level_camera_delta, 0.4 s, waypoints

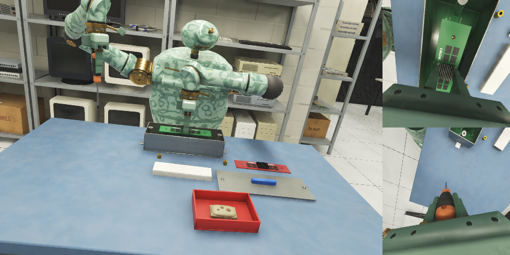R -313 189 947, 0 100 -1, 60 -1 -80, 31. L 23 378 950, 0 100 1, 0 1 -100, 31. Base. Camera 463, 4 36 93, 99 -12 0

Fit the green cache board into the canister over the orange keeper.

R500500500500500500469 L500510500500500501493 B500500500
